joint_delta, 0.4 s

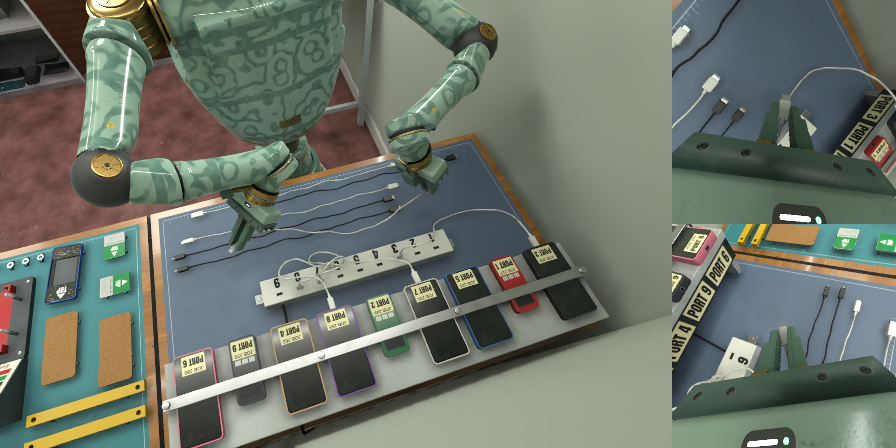R joints 87 28 -118 118 114 -143 44, 378 -242 121, 23 -67 -70, -94 -33 0, 11. L joints 69 36 -83 106 98 -132 46, 458 224 122, 17 37 -91, 91 29 29, 15. Torso joints 389. Base. Camera 781 -194 832, -42 21 -88, 47 88 -1

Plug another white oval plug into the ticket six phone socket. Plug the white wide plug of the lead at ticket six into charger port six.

R479617531577329519309489 L474461540523438564619485 B500500500
